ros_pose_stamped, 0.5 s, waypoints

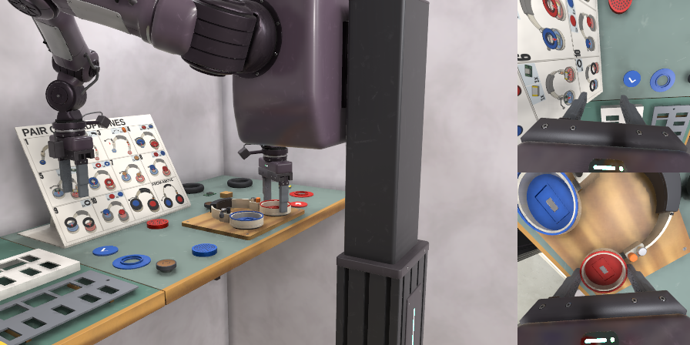R 289 -270 35, 0 -1 -100, 86 -50 1, 82. L 546 158 131, 0 0 -100, -99 14 0, 61. Base. Camera -394 804 375, 55 -81 -20, -83 -56 -1
right_pose: {position: {x: 0.2895, y: -0.2701, z: 0.0355}, orientation: {x: 0.867, y: 0.498, z: 0.001, w: 0.003}}
right_gripper: {position: 0.0821}
left_pose: {position: {x: 0.5464, y: 0.1583, z: 0.1305}, orientation: {x: 0.656, y: -0.755, z: 0.001, w: 0.001}}
left_gripper: {position: 0.0612}
base: {forward: 0.0000, left: 0.0000, turn_left: 0.000}

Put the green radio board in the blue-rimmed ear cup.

right_pose: {position: {x: 0.2894, y: -0.2703, z: 0.0337}, orientation: {x: 0.867, y: 0.498, z: 0.000, w: 0.003}}
right_gripper: {position: 0.0921}
left_pose: {position: {x: 0.5463, y: 0.1579, z: 0.1311}, orientation: {x: 0.656, y: -0.754, z: 0.001, w: 0.000}}
base: {forward: 0.0001, left: 0.0000, turn_left: 0.000}
